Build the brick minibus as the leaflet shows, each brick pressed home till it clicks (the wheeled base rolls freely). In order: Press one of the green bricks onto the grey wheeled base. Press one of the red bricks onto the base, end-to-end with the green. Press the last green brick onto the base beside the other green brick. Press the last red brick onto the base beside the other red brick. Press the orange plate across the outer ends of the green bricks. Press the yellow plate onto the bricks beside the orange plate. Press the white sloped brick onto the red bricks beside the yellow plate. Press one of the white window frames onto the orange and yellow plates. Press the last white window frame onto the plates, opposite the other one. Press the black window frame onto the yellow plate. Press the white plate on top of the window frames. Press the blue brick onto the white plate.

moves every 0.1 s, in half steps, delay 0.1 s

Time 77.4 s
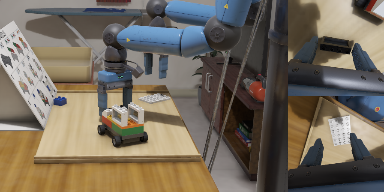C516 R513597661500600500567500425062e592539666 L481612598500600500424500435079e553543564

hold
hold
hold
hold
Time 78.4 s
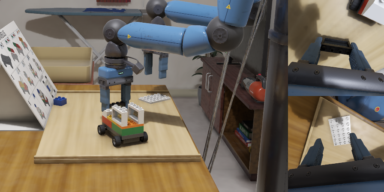C516 R512597661500600500567500426062e592539666 L482606595500600500423500437062e555544563

L511420421499514498500
L513442410497516499500
L511472417497516499500
L508498431499512498500
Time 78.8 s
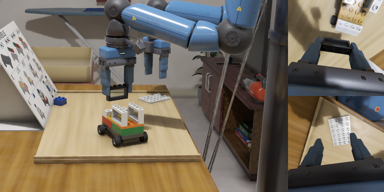C516 R513597661500600500567500426062e592539666 L484589578500600500416500445062e561545559

L506514449500508500500
L506522464498506501500
L504516482498504501500
hold
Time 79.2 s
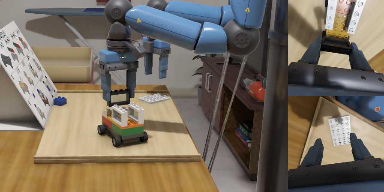C516 R513597661500600500567500425062e592539666 L486591566500600500413500451062e564545557

L500500500
hold
L500502500
L499510498
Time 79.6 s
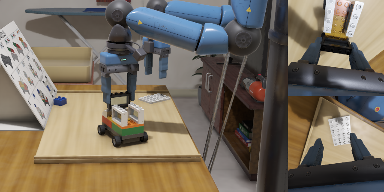C516 R513597661500600500567500425062e592539666 L486592565500600500412500452062e564545557

L501520497
L500518500
L499514503
L499514503
